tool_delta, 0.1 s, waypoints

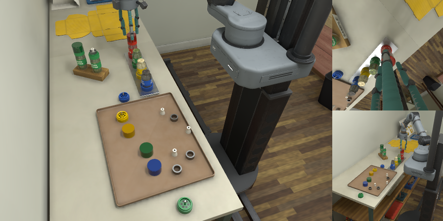R -173 626 1145, 0 100 1, -22 0 97, 56. Base. Camera 766, 0 71 70, 100 0 0

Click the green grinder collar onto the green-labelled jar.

R500481475500500499499 B500500500
